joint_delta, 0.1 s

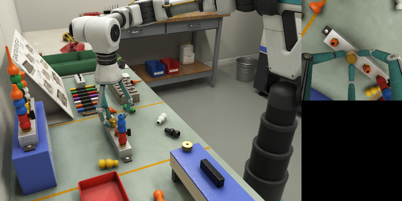R joints 73 50 -74 89 -102 92 123, 551 -235 55, 0 0 -100, -8 100 0, 32, tips 0 -23 199, 20 11 199, -20 11 199. Torso joints 394. Base. Camera 796 452 510, -44 -77 -47, -87 50 -1

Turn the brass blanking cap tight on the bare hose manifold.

R502501497499502498426501t500500501i500500500m499501500 B500500500
